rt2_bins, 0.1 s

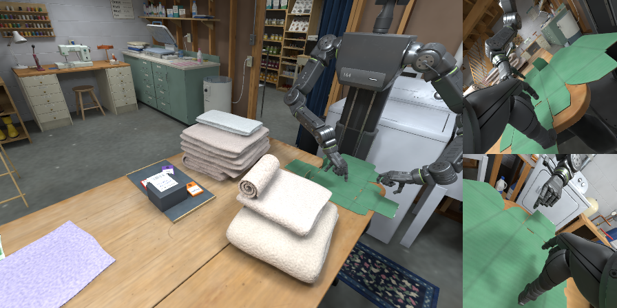R 375 94 49, -1 0 -100, 8 100 0, 61, tips 13 -10 103, 13 89 104, 5 37 62, -8 34 55, -18 33 50. L 298 285 47, 2 -23 -97, -9 97 -24, 41, tips 13 -1 101, 13 -74 100, 5 -37 63, -8 -33 56, -18 -32 50. Base. Camera 1342 330 654, -63 -59 -51, -70 71 3

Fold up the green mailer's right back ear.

0 128 128 121 128 128 128 63 128 128 128 128 128 128 128 128 128 128 128 128 128 128 128 126 125 119 129 128 126 165 128 126 127 129 131 128 128 128 128 128 128 128 128 128 128 128 128 128
